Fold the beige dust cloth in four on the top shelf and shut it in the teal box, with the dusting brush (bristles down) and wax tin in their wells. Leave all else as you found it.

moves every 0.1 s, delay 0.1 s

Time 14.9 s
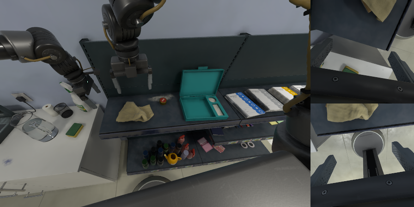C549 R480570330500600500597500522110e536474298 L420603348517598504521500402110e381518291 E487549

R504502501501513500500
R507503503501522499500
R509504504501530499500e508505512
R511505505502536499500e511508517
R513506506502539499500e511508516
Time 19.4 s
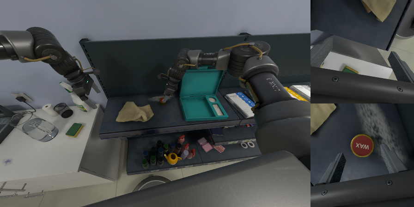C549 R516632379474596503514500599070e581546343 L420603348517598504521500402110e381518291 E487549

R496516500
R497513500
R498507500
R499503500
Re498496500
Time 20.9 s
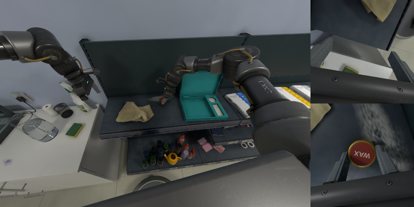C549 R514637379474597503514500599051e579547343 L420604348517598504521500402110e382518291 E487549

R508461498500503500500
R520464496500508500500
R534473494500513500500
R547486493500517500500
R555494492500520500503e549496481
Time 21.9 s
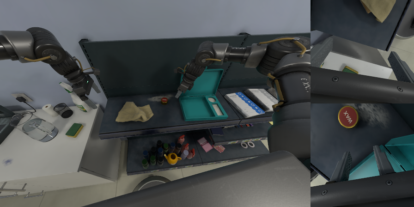C549 R537620376476596512544500590044e603538335 L420603348517598504521500402110e381518291 E487549

R498501500500500500526
R494504501500501500500
R484509502
R474514503500501500500
R468517504500502500500
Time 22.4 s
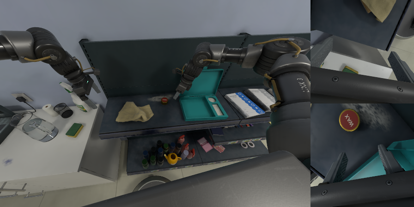C549 R532622376477596512545500589070e597540338 L420603348517599504521500402110e381518291 E487549

R467517504500502500500
R473514503
R482510502500501500500
R490506500
hold
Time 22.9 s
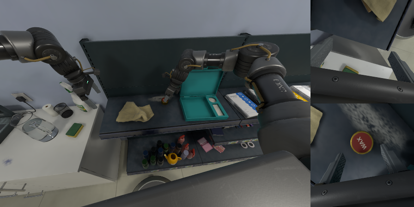C549 R520630378477597512547500588070e586545342 L420603348517598504521500402110e382518291 E487549

R499500500
hold
hold
R499506502
R498512504
R497516504
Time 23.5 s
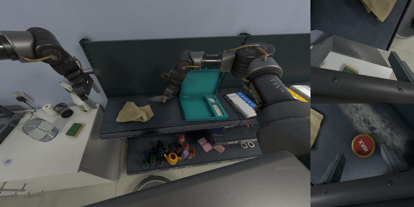C549 R518632378477597512547500588070e585547342 L420603348517598504521500402110e381518291 E487549

R497515504e494505502
R497514502e494504502
R497512501e496507502
R498507500
hold
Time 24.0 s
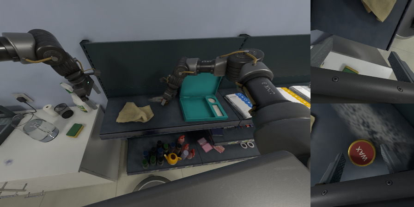C549 R517640380477597512547500588070e582551343 L420604348517598504521500402110e381519291 E487549

hold
R500500500
R500500500500500500474
hold
hold
hold
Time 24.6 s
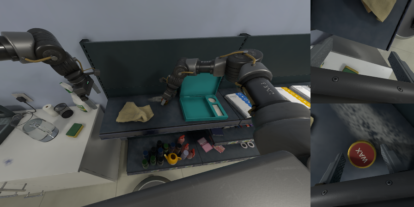C549 R517640380477597512547500588059e582551343 L420604348517598504521500402110e381519291 E487549

hold
hold
R500499500
R500492500500500500490
R500482500
R502469499500501500500
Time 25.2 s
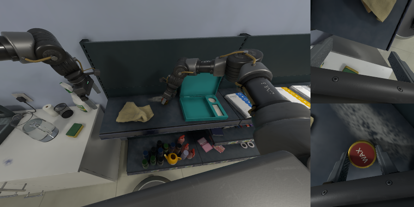C549 R517638380477597512547500588051e583549342 L420604348517598504521500402110e381519291 E487549

R507462498500502500500
R519464496500505500500
R532472494500509500500e530481489
R545484492499512500500
R553493491499514500500
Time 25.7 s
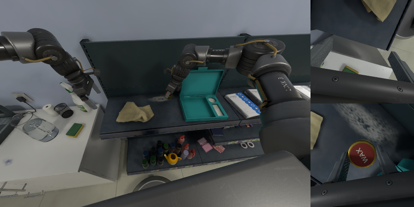C549 R527621378478596515556499583051e596539338 L420604348517598504521500402110e382519291 E488549

R556498491500515500500
R557499492500516500500
R556498494500516500500e540500476
R556498497500516500500e537500475
R557498499500516500500e533500475
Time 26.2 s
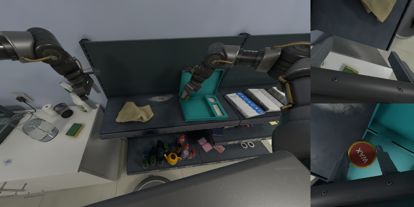C549 R556620375483596520576500564051e618540326 L420604348517598504521500402110e381518291 E487549

R557498502500516499500
R557498505500516499500
R557498507500516500500
R555498508500515500500
R553499508500515500500
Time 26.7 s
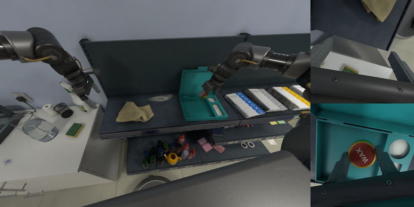C549 R586619377489597524592500540051e632542314 L420603348517598504521500402110e381518291 E487549

R544504507500513499500
R532509505500509499500
R518513503500505500500
R507514502e501503499
R501510501
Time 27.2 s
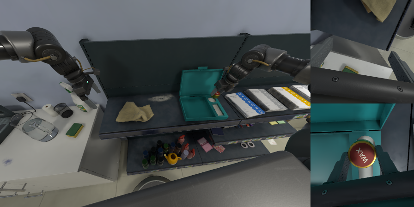C549 R603623380494597525597500524051e636544310 L420603348517598504521500402110e381518291 E487549

hold
hold
hold
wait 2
R500502500
R500504500
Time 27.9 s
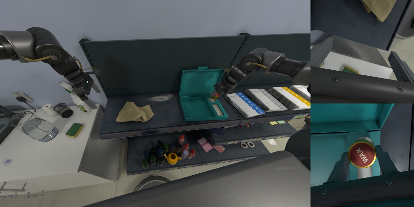C549 R603625380494597525597500524051e635545311 L420603348517598504521500402110e381518291 E487549

R500505499
R500505500
R500505500
R500505500
R499506500
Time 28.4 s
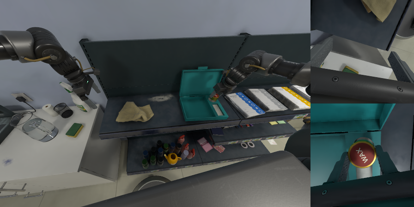C549 R603628380494597525597500524051e635546311 L420603348517598504521500402110e381518291 E487549

R499506500
R500505500
R500505500
R500505499
R500505499
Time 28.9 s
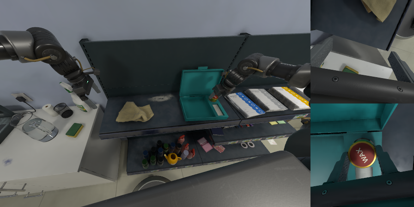C549 R603631380494597525597500524051e635547311 L420603348517598504521500402110e381518291 E487549

R500505499
R500506499
R500506499
R500505499
R500505499
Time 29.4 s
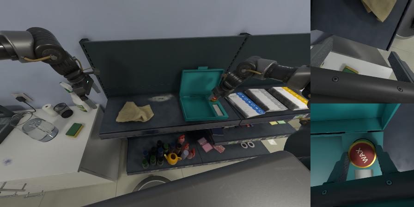C549 R603634380494597525597500524051e635548311 L420603348517598504521500402110e381518291 E487549

hold
R500500500500500500500
hold
hold
hold
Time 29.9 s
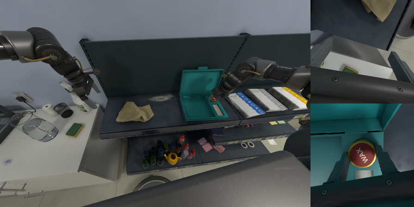C549 R603634380494597525597500524051e635549311 L420603348517598504521500402110e381518291 E487549

hold
hold
R500500500500500500515
hold
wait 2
R500499499 L500500500500500500460
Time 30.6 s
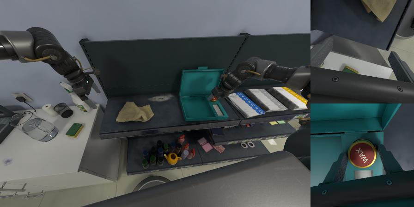C549 R603634380494597525597500524066e635549312 L420603348517598504521500402110e381518291 E487549

R500493499 L501501501499498499460
R499485500500500500464 L502502502497495497460
R493480499499498499500 L504504504495490495460
R485477498499494499500 L506507506493486494460
R471483497499488498500 L507509507492483492468
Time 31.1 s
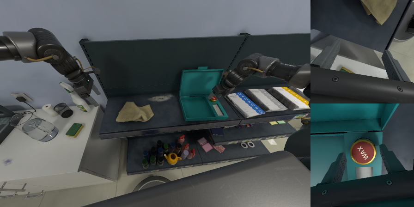C549 R602628380494597525597499526053e634546312 L422605349522598501530494405068e382522293 E487549

R458491496499482497500 L508509509491481491500
R449497495498478497500 L508509510490479490500
R446499494497477497500e473491525 L508509510490479490500
R444500493497476496500 L508509510490480490500
R445499493498476496500 L509509510490480490500
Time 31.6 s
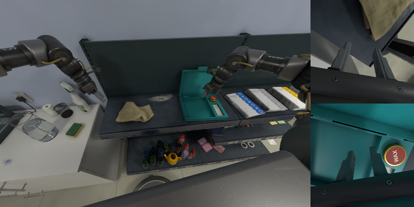C549 R578624377491598519582496558030e623542323 L426609354539592495558471424044e383532297 E487549

R445499493498476497500 L509509510490480490500
R445498494498476497500 L510508510491480490500
R445498494498476496500e458491524 L509508511491480490500
R445499493498476496500e456491522 L508508511490479490500
R446499493498476497500e453493520 L508508511490479490500
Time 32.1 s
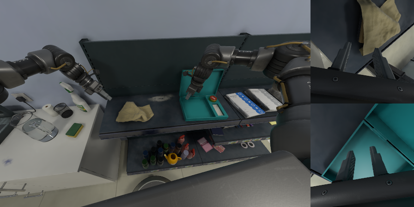C549 R549624374492599512549494587030e602539335 L431614359556583496573448456044e383544299 E487549

R445499494498476497500e451495518 L508508511490480491500
R446498494498476497500e446494516 L509508512490480491500
R447499494498477496500 L509508512491480490500
R446498494498476496500e442492509 L508508512491479490500
R446499493498476497500e440487504 L506508512491480490500
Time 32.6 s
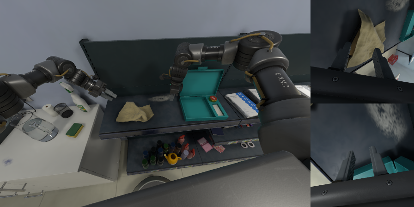C549 R521624370495600505507496600030e574535343 L435618366570571506572430495044e381557298 E487549

R446498493498476497500e439487500 L507508511491481491500
R447499493498477497500 L509509511491482492500
R452504493499481497500 L515512511494486493500
R459511492499486498500 L520517510496490495500
R470513493499492499500 L521516508498495497500
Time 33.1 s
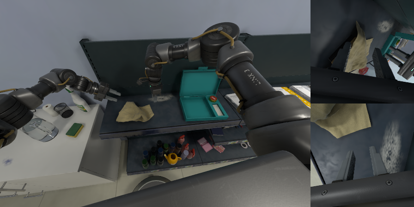C549 R494624367500600500468500595030e544534341 L441624372576562518557422526044e382569297 E487549

R481512495 L517512505499498499500
R492508497 L509507502
L504503500
hold
hold
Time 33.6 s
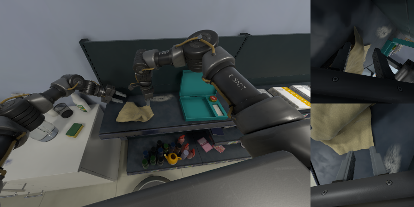C549 R487629365500600499463501593030e538537340 L446629374576562520555422529044e385572298 E487549

R500506500 L504503501
R500514500 L509507502
R500523500 L513510503
R500527500 L513510504
R500526499 L512510503
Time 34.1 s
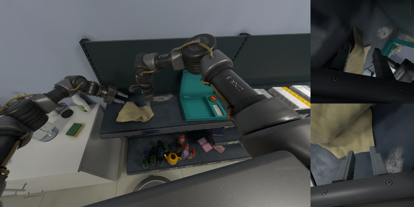C549 R487635365500600499464501593030e537543341 L450631375576562520555422529044e388574300 E487549

R500521500 L510508502
R500515499 L509507501
R500511499 L509506502
L508506502
L507506502
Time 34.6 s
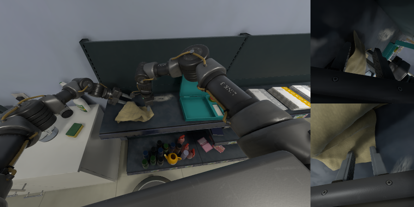C549 R487644365500600500464500593030e537547341 L455636376576562520555422529044e393577302 E488549

L505504502
hold
hold
R501504500500500500490 L499500501500500500486
R500504500500500500490
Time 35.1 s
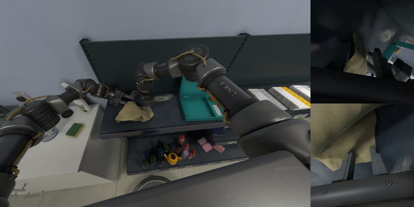C549 R487644365500600500464500593030e537547341 L457637376576562520555422529044e393577302 E487549

R500504500499500500490
hold
R501504500499500500492 L500500500500500500485
hold
L500501501
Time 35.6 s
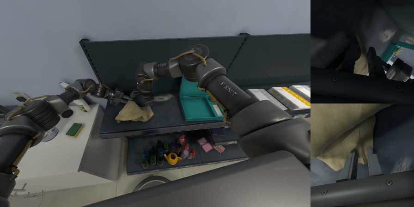C549 R486644365500600500464500593017e537547341 L457637376576562520555422529015e393577302 E487549

hold
hold
hold
R501504500500500500494 L500500500500500500493
R501504500500500500494 L500500500500500500493
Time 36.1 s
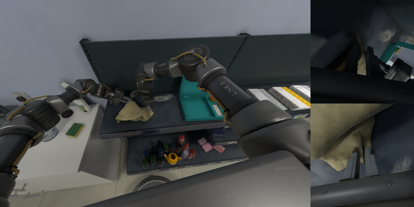C549 R486644365500600500464500593006e537547341 L457637377576562520556422529015e393577302 E487549

L500500501500500500493
R500504500499500499495
L500501501500500500495
hold
R501504500500500500500
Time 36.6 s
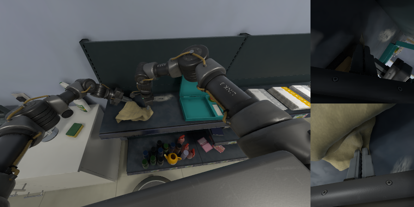C549 R486644365500600500464500593002e536548341 L457637376576562520556422529002e393578302 E487549

hold
hold
hold
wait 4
L500501502
hold
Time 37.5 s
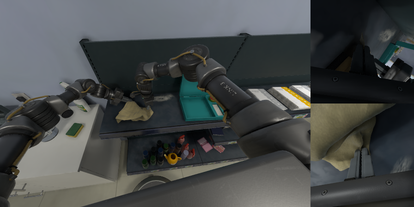C549 R486644365500600500463500593002e537547341 L457637377576562520555422529002e394577302 E487549

hold
hold
R502498501500501500500 L500495499500501500500e496494500
R503492501500502500500 L499490498501502501500
R503481502499504500500e504484500 L498483496502503502500
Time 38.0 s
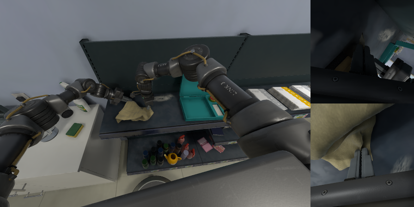C549 R487642365500600500465500594002e538546341 L457635376576562519556422527002e392575301 E487549

R504472502499505500500 L499478493502505502500
R505465502500505500500 L498472490503506502500
R507463502500506500500 L498469490504507503500
R509462503500506500500 L499467490504507503500
R510462503500505500500 L500466491504507503500
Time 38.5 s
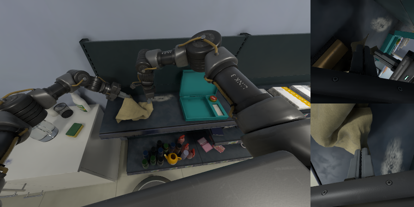C549 R490625366500600500474500597002e542534341 L456621372575564516562424517002e387567301 E488549

R513460503500504500500e513470496 L500463490505508504500
R515457502500504500500e513463493 L501461489505509504500
R518456501499504499500e514463491 L502460489505509504500
R520458501499504499500e514466490 L505461490505509504500
R522460503500504500500e517465488 L510461492505509504500
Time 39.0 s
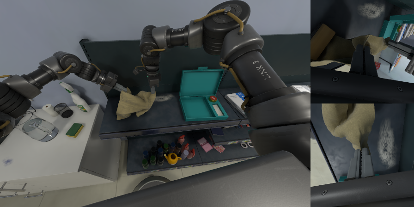C549 R498603368500600500481500598002e550517338 L457601367572568511569427501002e384553300 E487549

R525461504500504500500 L515463494505508504500
R529464504500504500500 L520465496505507504500e512470505
R532466505 L524468498504506504500
R535470505500502500500e523476488 L528472500503505503500
R535474505499502500500e521476486 L529477502503503503500
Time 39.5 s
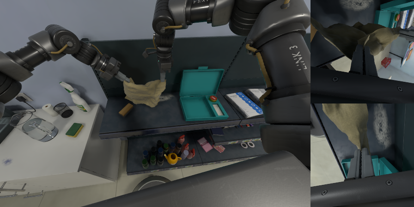C549 R513584370500600500486500599002e562503332 L467583365568572507573433487002e391539304 E487549

R531479504499502500500 L525481503502502502500
R526483504 L520486503502502502500
R518488504500501499500 L514490502
R512492503 L509494501501501501500
R505496501 L504497501
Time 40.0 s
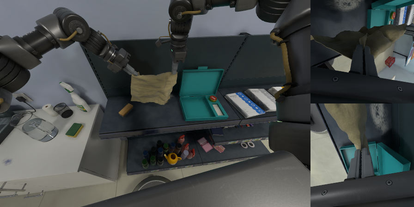C549 R525576372500600499489501599002e569497327 L477576366566574508574435483002e399533306 E487549

L501499500
hold
hold
hold
hold
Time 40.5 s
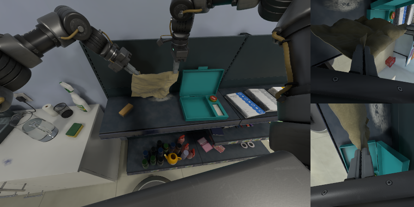C549 R526576372500600499489501599002e569497327 L477576366566574508574435483002e400533307 E487549

L500500499
hold
hold
L500499499
hold
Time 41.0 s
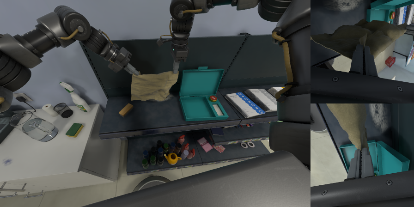C549 R526576372500600499489501599002e569497327 L477576366566574507574435483002e400533307 E487549

hold
hold
hold
hold
hold
